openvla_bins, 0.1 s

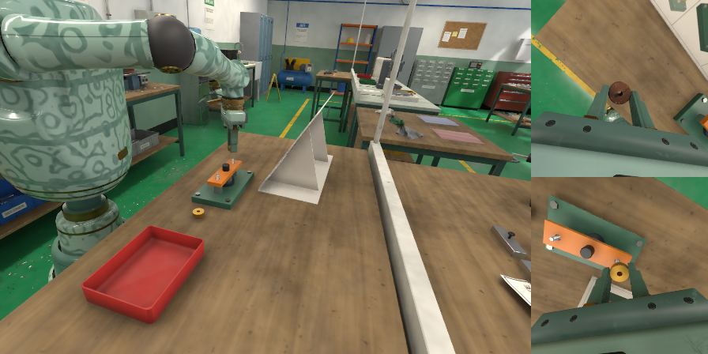R -106 -98 847, -7 89 45, -36 -44 82, 29. L -144 -247 1081, 27 81 52, 28 45 -85, 35. Base. Camera 425, 6 -89 -46

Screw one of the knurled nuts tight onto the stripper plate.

129 131 129 128 124 127 52 128 128 128 128 128 128 59 128 128 128
